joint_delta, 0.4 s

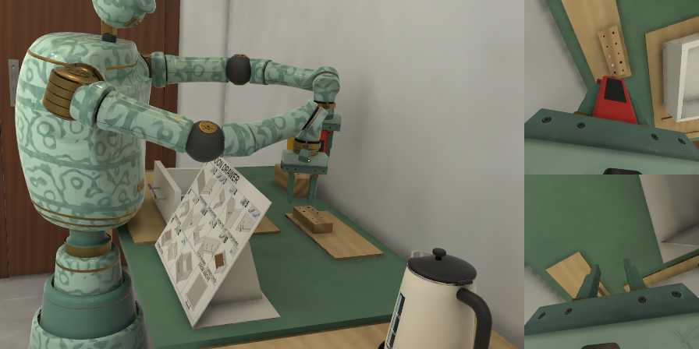R joints 79 5 -62 56 106 -129 -12, 585 -73 171, -3 -2 -100, -98 -20 3, 41. L joints 100 22 -96 51 -120 108 -100, 629 222 225, 0 2 -100, -100 7 0, 42. Torso joints 342. Base. Camera 588 -1490 644, -7 96 -28, 99 9 7

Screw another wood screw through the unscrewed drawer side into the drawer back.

R500500500501500500500500 L496501501504500496504490
